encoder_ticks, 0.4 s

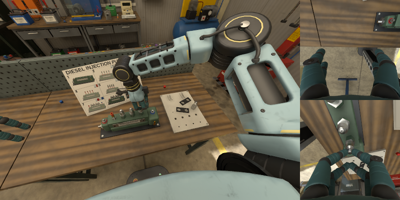R joints 114 11 -116 95 114 -83 89, 419 -47 179, -7 -24 -97, 96 -28 0, 5, tips 18 -11 131, 19 11 130, -19 4 128, -19 -6 128. L joints 119 97 -90 124 -75 116 -59, 316 399 305, 0 0 -100, 0 -100 0, 112, tips 19 66 131, 19 -66 131, -19 -66 131, -19 66 131. Torso joints 782. Base. Head -13 52. Camera 126 -13 596, 60 -14 -78, -22 -98 0
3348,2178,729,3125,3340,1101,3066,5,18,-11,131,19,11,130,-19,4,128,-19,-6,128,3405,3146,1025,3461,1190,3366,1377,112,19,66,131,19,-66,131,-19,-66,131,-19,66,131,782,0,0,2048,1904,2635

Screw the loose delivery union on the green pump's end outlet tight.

3363,2206,682,3094,3502,1176,3645,0,19,4,124,18,-10,119,-19,-11,120,-19,9,120,3405,3146,1025,3462,1190,3365,1378,112,19,66,131,19,-66,131,-19,-66,131,-19,66,131,783,0,0,2048,1904,2635
